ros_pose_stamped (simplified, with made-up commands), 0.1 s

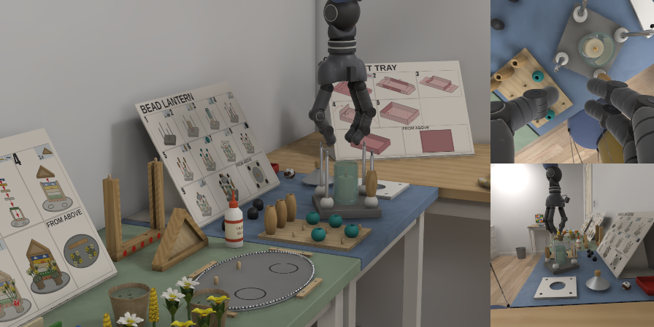R 535 -550 191, -1 0 -100, -92 -39 1, 32, tips 0 -28 176, 15 27 178, -15 27 178. Base. Camera 729 1198 538, 1 -97 -23, -100 -1 -2
pose: {position: {x: 0.5354, y: -0.5504, z: 0.1912}, orientation: {x: 0.833, y: -0.554, z: -0.004, w: 0.004}}
gripper: {position: 0.0319}
thumb: {thumb_x: 0.0000, thumb_y: -0.0276, thumb_z: 0.1763}
index: {index_x: 0.0152, index_y: 0.0267, index_z: 0.1779}
middle: {middle_x: -0.0152, middle_y: 0.0268, middle_z: 0.1782}
base: {forward: 0.0000, left: 0.0000, turn_left: 0.000}

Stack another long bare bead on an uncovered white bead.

pose: {position: {x: 0.5797, y: -0.5374, z: 0.1887}, orientation: {x: 0.833, y: -0.554, z: -0.001, w: 0.001}}
gripper: {position: 0.0322}
thumb: {thumb_x: 0.0000, thumb_y: -0.0277, thumb_z: 0.1762}
middle: {middle_x: -0.0152, middle_y: 0.0274, middle_z: 0.1782}
